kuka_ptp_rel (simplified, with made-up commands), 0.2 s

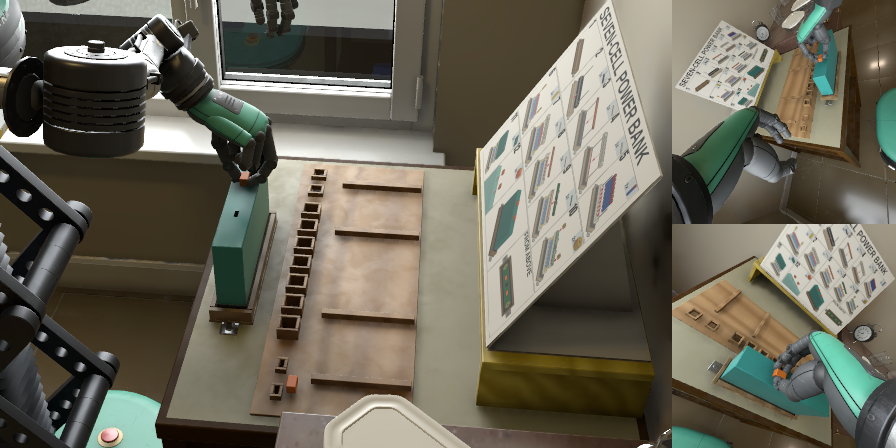R joints 93 11 -110 112 45 -85 110, 389 65 940, 3 -4 -100, 100 -2 3, 7, tips 15 33 124, 24 55 126, 6 56 125, -10 42 56, -22 42 51. L joints -3 47 28 117 81 -95 -39, 372 360 1022, 0 1 -100, -63 78 1, 32, tips 15 -23 124, 24 -70 126, 6 -70 126, -10 -40 66, -22 -39 59. Torso joints 326. Base. Camera 626 -1024 1714, -8 79 -61, 99 11 0

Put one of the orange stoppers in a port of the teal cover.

R: GRIP(0.0)
R: SET_thumb({thumb_x -1.1, thumb_y -6.1, thumb_z 2.1})
R: SET_index({index_x 1.0, index_y 2.6, index_z 0.8})
R: SET_middle({middle_x 0.3, middle_y 3.1, middle_z 1.0})
